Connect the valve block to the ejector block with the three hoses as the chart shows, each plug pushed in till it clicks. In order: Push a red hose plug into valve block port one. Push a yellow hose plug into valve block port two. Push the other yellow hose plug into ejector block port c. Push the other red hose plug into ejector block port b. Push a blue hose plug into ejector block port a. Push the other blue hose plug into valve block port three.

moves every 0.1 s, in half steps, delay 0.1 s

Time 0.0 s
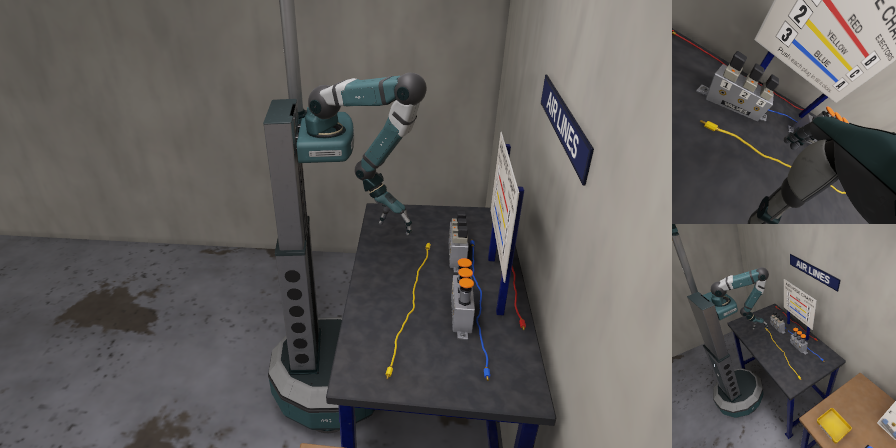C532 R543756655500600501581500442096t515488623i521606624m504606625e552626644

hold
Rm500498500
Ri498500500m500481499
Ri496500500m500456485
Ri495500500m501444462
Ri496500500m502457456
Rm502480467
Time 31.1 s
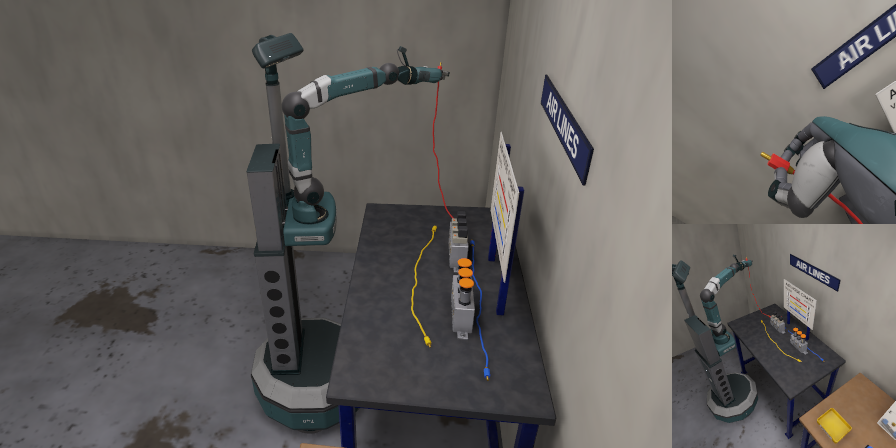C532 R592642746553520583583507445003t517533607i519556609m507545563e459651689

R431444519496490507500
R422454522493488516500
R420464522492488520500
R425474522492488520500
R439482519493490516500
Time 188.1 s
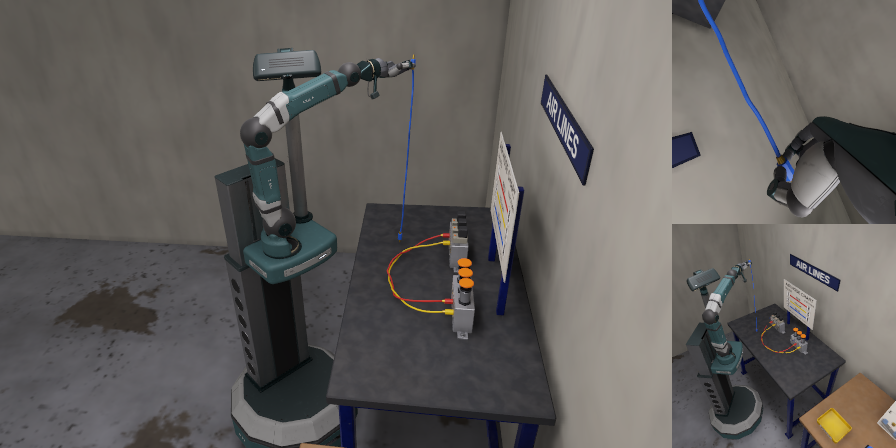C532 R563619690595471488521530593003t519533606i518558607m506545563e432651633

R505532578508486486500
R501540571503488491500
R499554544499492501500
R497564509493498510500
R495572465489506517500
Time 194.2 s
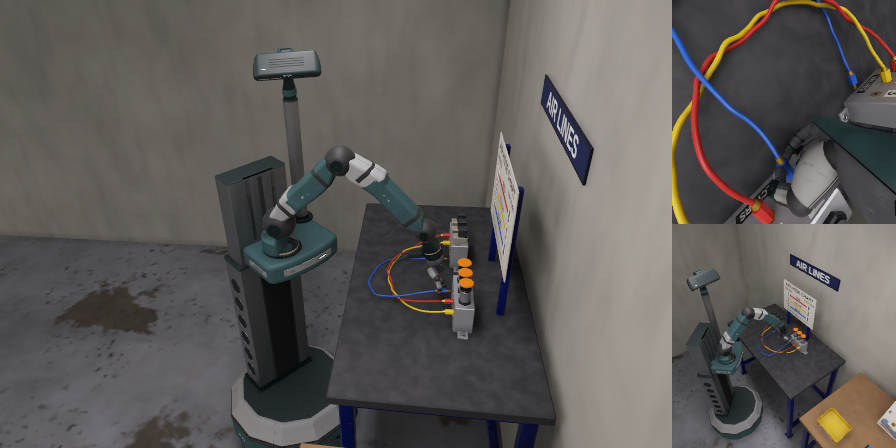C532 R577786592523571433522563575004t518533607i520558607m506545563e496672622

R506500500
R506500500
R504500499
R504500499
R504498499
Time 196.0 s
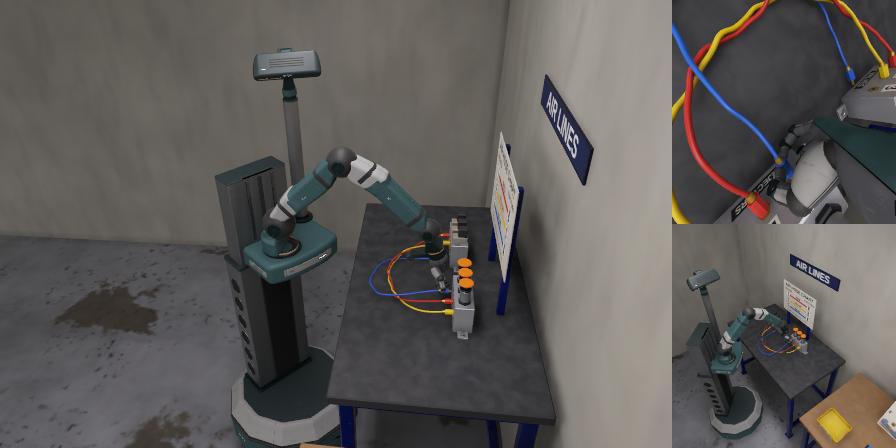C532 R579784591524571433522563575003t519533606i525557607m506545563e497673622

Rt503519489i502480486
Rt503519489i504479485
hold
hold
R507496499
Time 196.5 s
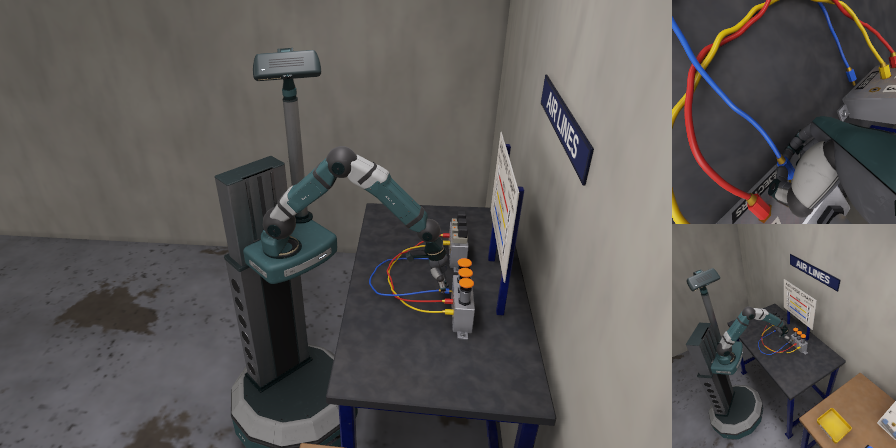C532 R579785591523571433522563575003t518534605i519558608m506545563e497674622

R508496497
R516494496
R520494494
R521494493
R525492491
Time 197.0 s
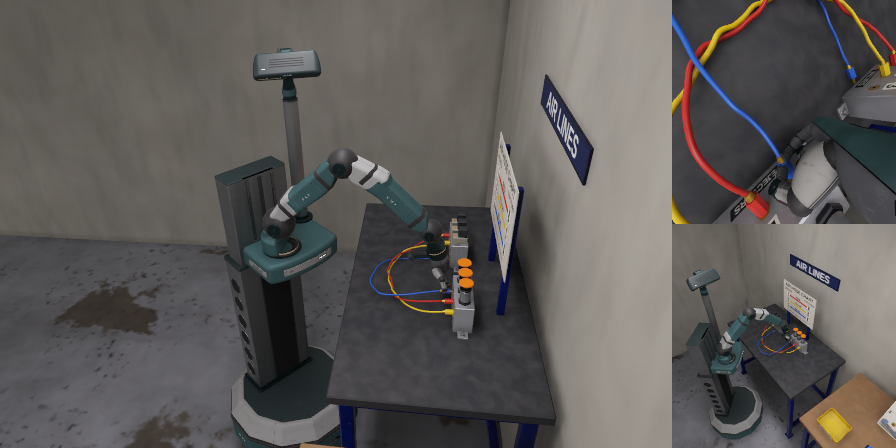C532 R580785591523571434521563575002t518535605i519558608m506545563e498675622

R527492493
R524492493
R521494493
R517494494
hold
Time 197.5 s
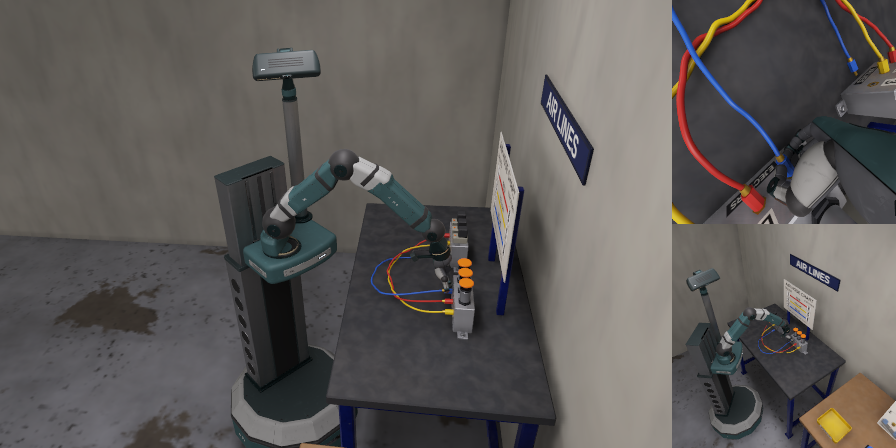C532 R582785590523571434521563575002t520535604i519558608m506545563e499676621

hold
hold
R510496496
R504496499
R499498501
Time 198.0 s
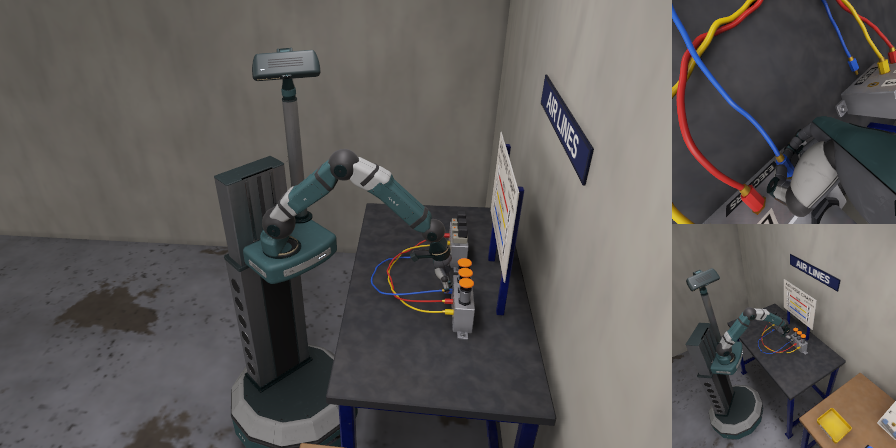C532 R582785590524571433521563575002t520535604i519558608m506545563e499676621

R493500504
R493500504
Rt502519488
hold
hold
hold
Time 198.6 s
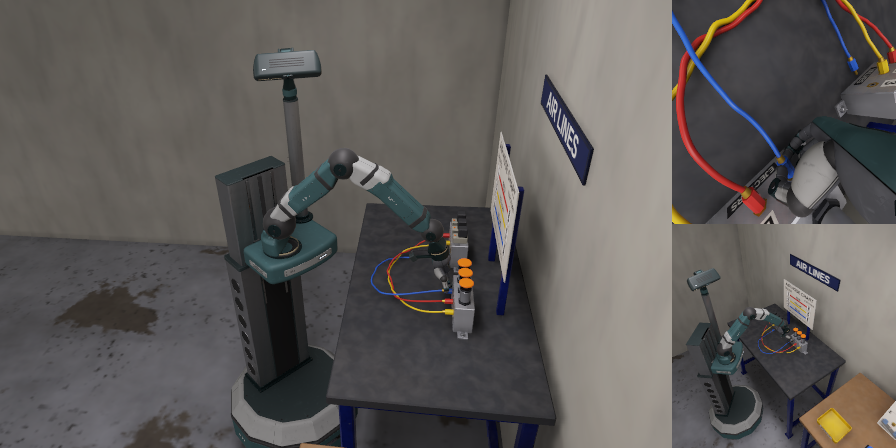C532 R582785591523571433522563575002t518535605i519558608m506545563e498675622

R497500503t501510495i502488493
R499500501t500500499i500499500
Rt500498500i500502500
Rt500496501i500504499
Rt499490500i499511499m500499503
Rt498489500i498511499m500499507
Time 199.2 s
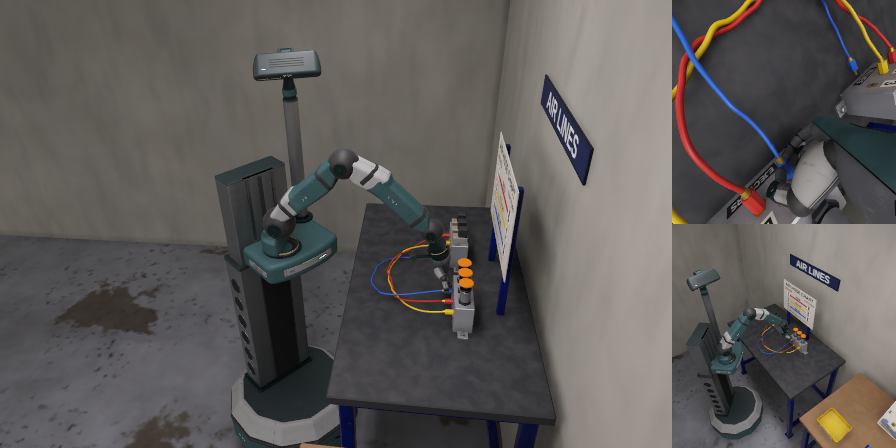C532 R582785591523571433522563575007t518531606i519562608m506545563e498675622

Rt498491500i498507500m500498507
Rt499498501m500499507
Rt500502501i500499500m500500505
hold
R497496503t500498500i500503500
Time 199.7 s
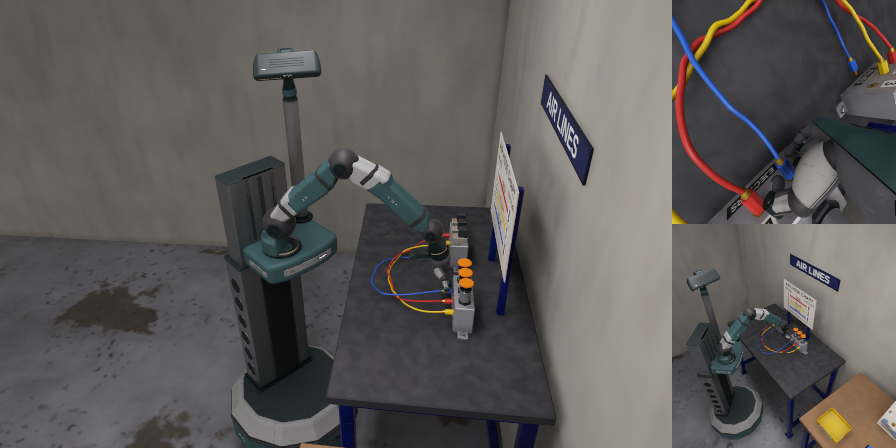C532 R582785591523571433522563575019t517523607i517570608m506543573e498675622

R496492507500498500500m500500501
R487484513
R473472519
R461460526503506497500
R452454534506514491500
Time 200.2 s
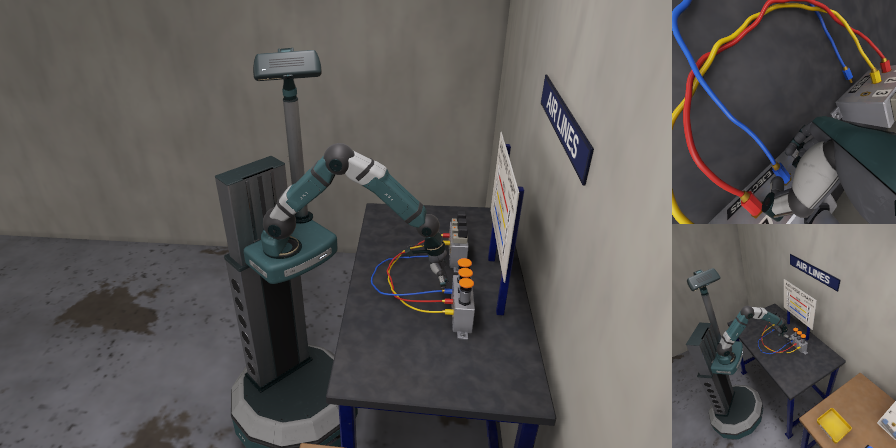C532 R578780594524571434522563575023t517521607i517573608m506544574e495672623

R455458543510528487500
R461464548515542481500
R468472550522550477500
R474478553527556473500
R479482555531556471500
